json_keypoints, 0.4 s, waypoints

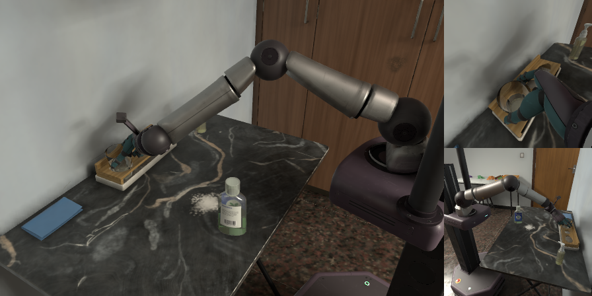R 721 385 831, 57 42 -71, 59 -80 0, 91, tips 15 -5 125, 24 100 126, 7 101 125, -10 40 66, -22 39 59. Base. Camera -175 869 1483, 58 -60 -54, -72 -69 0
{"arm": {"points": [652.1, 335.2, 915.5, 687.8, 430.0, 830.5, 753.6, 340.8, 831.1], "thumb": [15.4, -5.4, 124.6], "index": [23.5, 100.4, 125.5], "middle": [6.5, 100.5, 124.9], "ring": [-9.9, 40.1, 65.7], "little": [-21.6, 39.5, 59.0]}, "base": [0.0, 0.0, 0.000]}

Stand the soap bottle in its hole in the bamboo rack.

{"arm": {"points": [618.8, 229.2, 986.7, 672.9, 316.1, 903.3, 721.3, 217.3, 904.4], "thumb": [15.2, -6.1, 124.8], "index": [23.5, 98.7, 125.6], "middle": [6.7, 99.7, 124.9], "ring": [-10.0, 39.9, 66.3], "little": [-21.3, 39.5, 59.5]}, "base": [-0.1, 0.0, 0.000]}
